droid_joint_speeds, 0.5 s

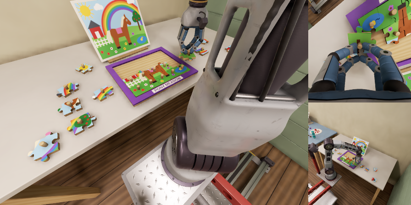R joints 41 2 116 0 62 -103, 616 -268 77, 0 -1 -100, 47 88 -1, 7, tips 18 -11 147, 18 12 147, -18 6 146, -18 -6 146. Torso joints 124. Base. Camera 302 146 328, 49 -36 -79, -59 -81 0

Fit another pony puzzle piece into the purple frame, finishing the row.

[-0.30, 0.02, 0.08, 0.00, -0.08, -0.53, 1.00, 0.000, 0.000, 0.000, 0.000, 0.000, 0.000, 0.000, 0.000, 0.000, 0.000, 0.000, 0.000, 0.000, 0.000, 0.000, 0.000]
